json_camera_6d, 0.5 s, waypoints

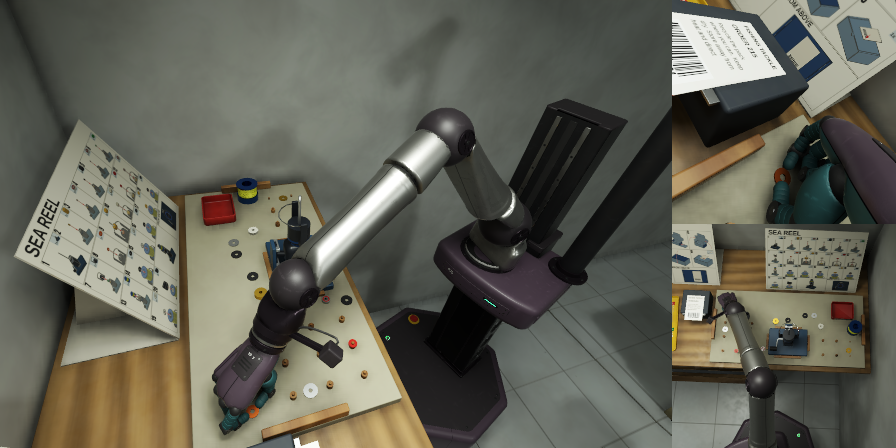R -137 307 569, -7 78 62, -66 44 -61, 6, tips 18 32 106, 18 61 108, 6 44 69, -10 40 61, -21 39 55. Base. Camera 1484, 9 -76 -64
{"arm": {"position": [-0.137, 0.307, 0.569], "rotation": [0.749, 0.453, -0.484, -0.660, 0.436, -0.612], "gripper": 0.006, "thumb": [0.018, 0.032, 0.106], "index": [0.018, 0.061, 0.108], "middle": [0.006, 0.044, 0.069], "ring": [-0.010, 0.040, 0.061], "little": [-0.021, 0.039, 0.055]}, "base": [0.000, 0.000, 0.000]}

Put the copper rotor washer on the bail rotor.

{"arm": {"position": [-0.124, 0.228, 0.568], "rotation": [0.716, 0.474, -0.513, -0.695, 0.413, -0.588], "gripper": 0.000, "thumb": [0.018, 0.033, 0.105], "index": [0.019, 0.058, 0.106], "middle": [0.006, 0.044, 0.066], "ring": [-0.010, 0.041, 0.059], "little": [-0.021, 0.040, 0.054]}, "base": [0.000, 0.000, 0.000]}
